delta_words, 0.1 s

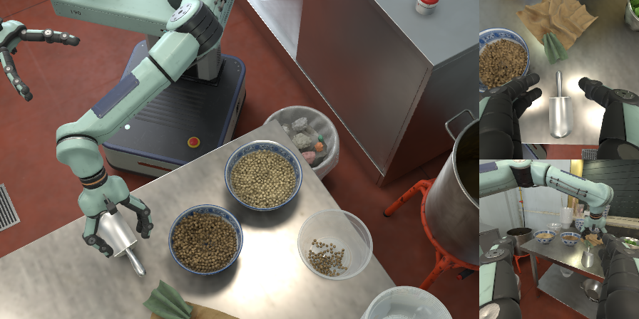R -477 1253 933, 84 7 -54, -54 3 -84, 152, tips 0 -92 177, 15 90 178, -15 90 178. L -275 1398 533, 26 86 -44, -82 -5 -58, 70, tips 0 48 177, 15 -45 178, -15 -45 178. Camera 1547, 0 88 47, 100 0 0

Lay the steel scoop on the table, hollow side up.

R right 0 L left 4 up 31 away 7 tipaway 0 close 1t500499500i500499500m500499500
